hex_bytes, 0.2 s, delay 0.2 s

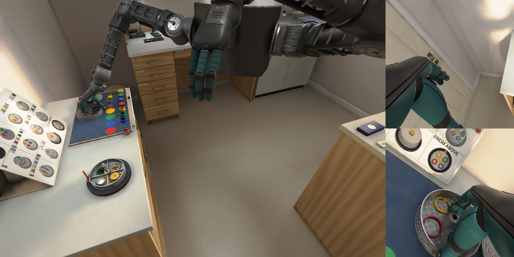R -594 640 906, -2 100 0, -95 -2 -31, 91, tips 15 -7 124, 23 97 127, 6 100 125, -10 40 66. L 23 199 378, 0 100 0, 42 0 91, 96, tips 15 12 123, 21 -106 124, 4 -106 125, -13 -107 122. Base. Camera 1537, -3 67 75, 100 4 0

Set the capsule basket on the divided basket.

8008008008008008002428008267FD8008008008007E2800800800800800800800800800800000800800800800800800800800800800800800800800800
